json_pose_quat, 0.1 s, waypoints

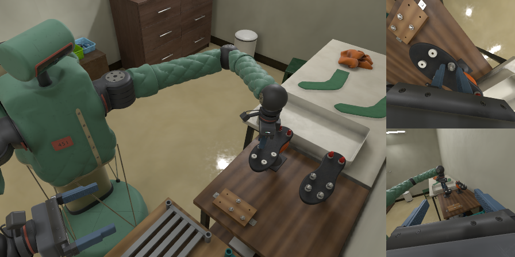R 620 -82 407, 17 98 -7, 98 -17 9, 110. L 620 523 183, 0 0 -100, -65 76 0, 27. Camera 969 -132 928, -54 48 -70, 66 75 1
{"right": {"position": [0.620, -0.082, 0.407], "rotation": [0.415, -0.540, -0.494, -0.540], "gripper": 0.110}, "left": {"position": [0.620, 0.523, 0.183], "rotation": [0.001, -0.346, 0.938, -0.001], "gripper": 0.027}}

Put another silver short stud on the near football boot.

{"right": {"position": [0.621, -0.082, 0.406], "rotation": [0.415, -0.540, -0.494, -0.541]}, "left": {"position": [0.633, 0.488, 0.217], "rotation": [0.000, -0.401, 0.916, -0.002]}}
